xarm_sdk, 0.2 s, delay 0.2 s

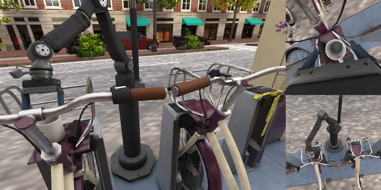R 641 51 179, 35 24 -91, 57 -82 0, 105. Camera 871 581 431, -82 -41 -40, -44 90 -3
arm.set_servo_cartesian([641.0, 51.3, 178.6, -179.9, -25.1, 34.4])
arm.set_gripper_position(811)

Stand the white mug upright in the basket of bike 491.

arm.set_servo_cartesian([641.2, 49.8, 113.7, -179.9, -25.1, 34.4])
